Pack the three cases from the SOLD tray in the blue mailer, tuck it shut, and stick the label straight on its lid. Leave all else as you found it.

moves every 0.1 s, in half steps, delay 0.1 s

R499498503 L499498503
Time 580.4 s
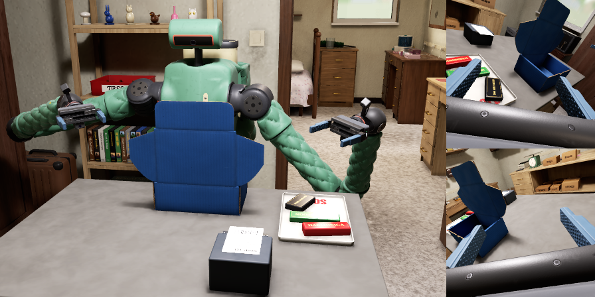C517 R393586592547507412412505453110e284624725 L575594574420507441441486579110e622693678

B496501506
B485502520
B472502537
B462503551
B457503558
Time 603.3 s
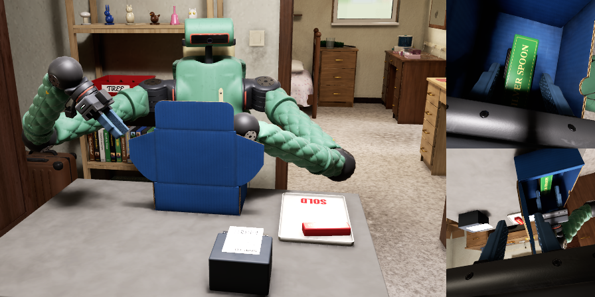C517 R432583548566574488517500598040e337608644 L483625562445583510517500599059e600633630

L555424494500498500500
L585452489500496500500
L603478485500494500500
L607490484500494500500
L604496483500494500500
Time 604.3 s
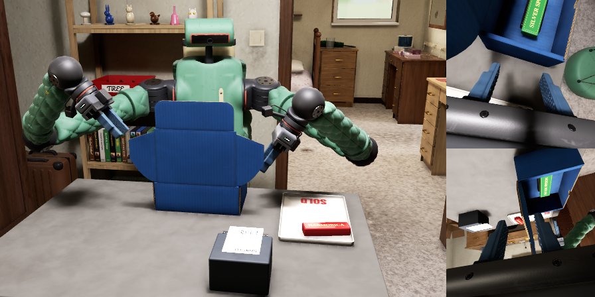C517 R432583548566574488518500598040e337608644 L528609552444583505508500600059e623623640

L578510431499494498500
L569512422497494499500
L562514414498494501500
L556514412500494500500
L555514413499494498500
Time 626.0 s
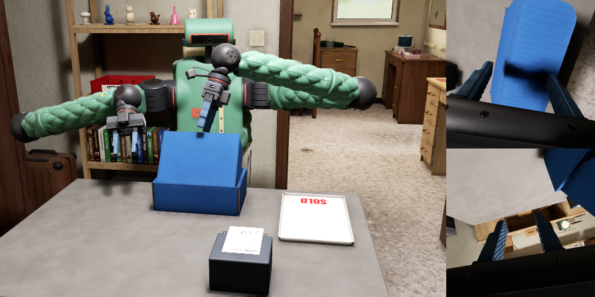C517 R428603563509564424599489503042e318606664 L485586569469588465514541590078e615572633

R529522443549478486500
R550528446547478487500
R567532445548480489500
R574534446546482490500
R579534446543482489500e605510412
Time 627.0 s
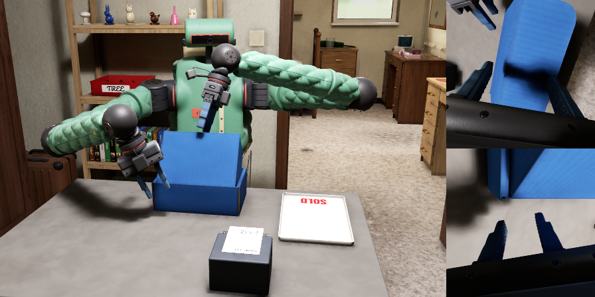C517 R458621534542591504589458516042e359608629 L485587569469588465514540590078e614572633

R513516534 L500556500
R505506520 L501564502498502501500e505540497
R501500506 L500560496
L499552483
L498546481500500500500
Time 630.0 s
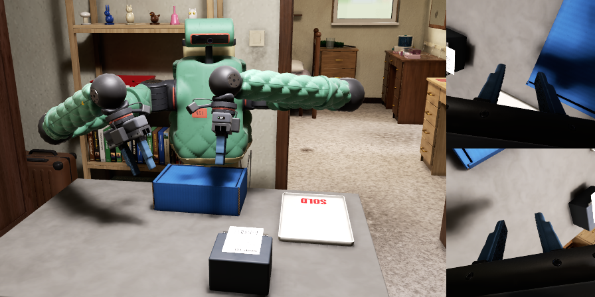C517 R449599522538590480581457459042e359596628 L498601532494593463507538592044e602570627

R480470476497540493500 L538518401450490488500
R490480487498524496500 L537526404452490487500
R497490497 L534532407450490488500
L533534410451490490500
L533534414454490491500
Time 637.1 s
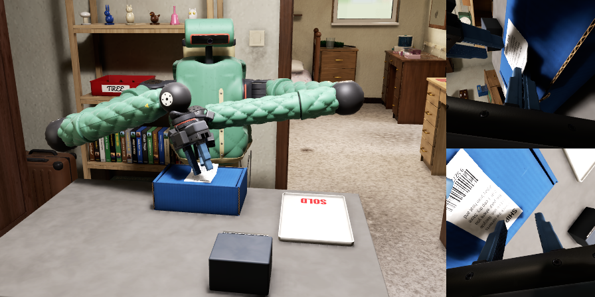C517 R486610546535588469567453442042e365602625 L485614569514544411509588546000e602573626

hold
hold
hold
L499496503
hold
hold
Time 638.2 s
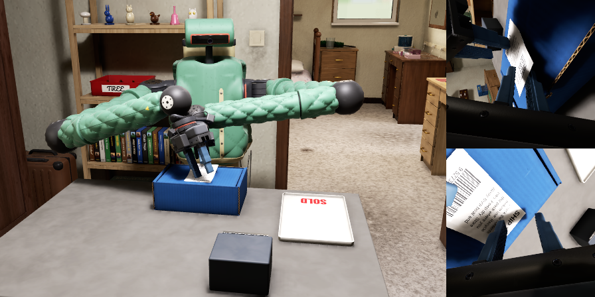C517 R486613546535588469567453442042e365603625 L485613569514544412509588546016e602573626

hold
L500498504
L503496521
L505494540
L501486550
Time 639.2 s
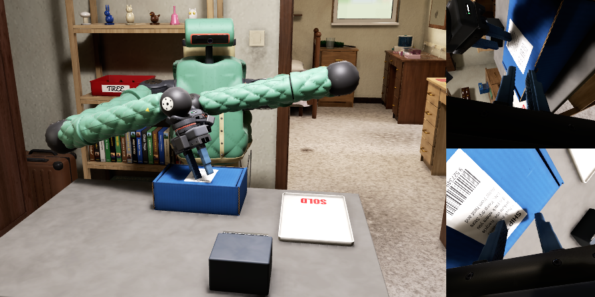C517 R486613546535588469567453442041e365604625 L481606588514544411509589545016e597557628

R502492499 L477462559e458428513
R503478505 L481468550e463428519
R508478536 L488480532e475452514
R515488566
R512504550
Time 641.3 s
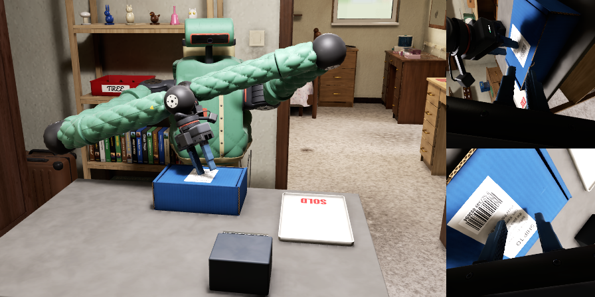C517 R488613555535588469567453442042e363605626 L476599600514544412509588546016e586536632

R514488564e489496505
R510504550e491506504
R505516520e503522501
R503516501e506522499
R502514499e504514500
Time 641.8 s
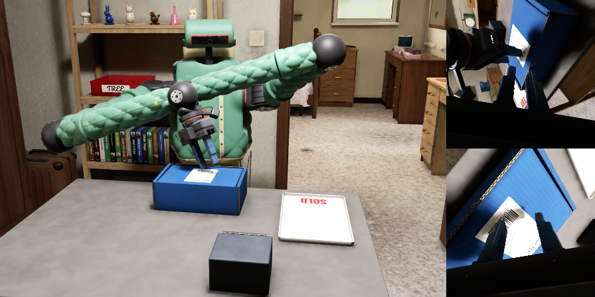C517 R490613565535588469567453442042e361604627 L476598600514544411509588546016e586536632

Re502510499
hold
hold
hold
hold
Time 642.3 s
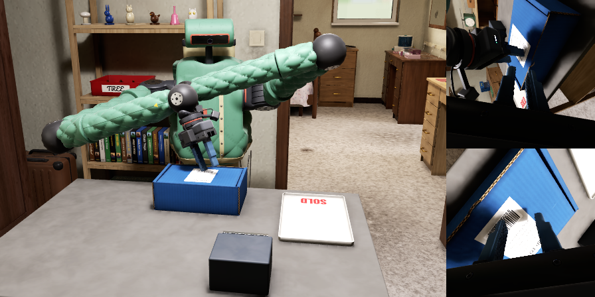C517 R490614564535588469567453442041e361605627 L476599600514544412509588546016e586536632

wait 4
R501500502
R502470504
R498434505
R492406510
R488396517
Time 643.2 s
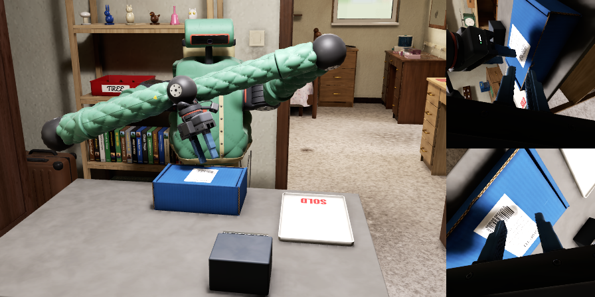C517 R489605565535588469567453442042e361602627 L476599600514545412509588546016e586536632

R486410517e499458498
R487430515
R493460510
R500486504
hold
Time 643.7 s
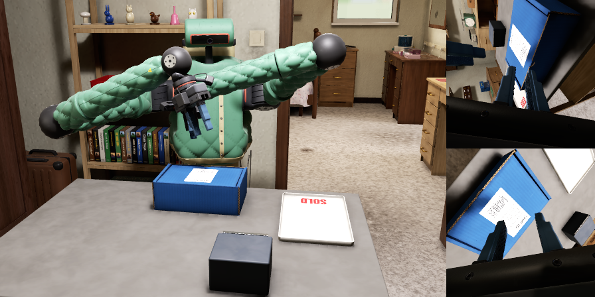C517 R486588568535588469567453442042e361591627 L476599600514544412509588546016e586536632

hold
R502496504
hold
L502496504
R503496503
hold
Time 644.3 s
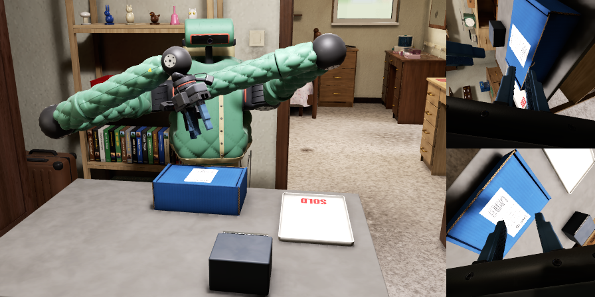C517 R486588568535588469567453442042e361591627 L476599600514544412509588546016e586536632

hold
hold
hold
hold
hold
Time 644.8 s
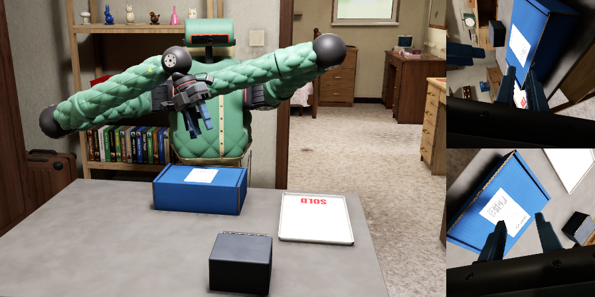C517 R486588568535588469567453442042e361591627 L476598600514544412509588546016e586536632

done
